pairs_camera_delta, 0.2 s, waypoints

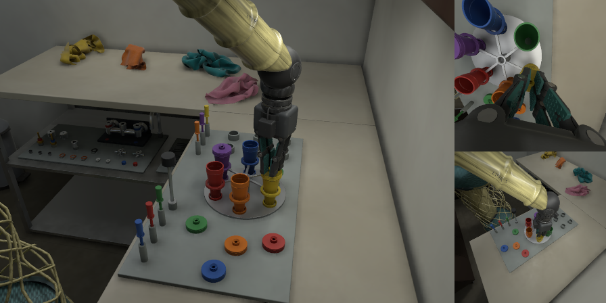R 103 29 897, 0 85 53, 84 29 -46, 10. Camera 627, 0 -85 -53

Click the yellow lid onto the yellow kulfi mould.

position x=+1 y=-6 z=-4 rotation rx=-0.1 ry=-0.1 rz=+0.2 grip=-10
